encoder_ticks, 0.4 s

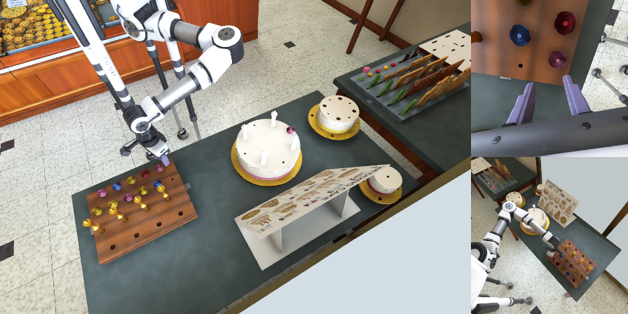R joints -25 91 103 122 96 79 -16, 568 -228 105, 0 2 -100, -99 -14 0, 40. Torso joints 685. Base. Camera 1110 -323 825, -42 35 -84, 68 73 -3
1765,3087,3221,3438,3136,2951,1870,40,685,0,0,2048

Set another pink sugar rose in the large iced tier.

1813,3059,3252,3420,3174,2935,1831,40,685,0,0,2048
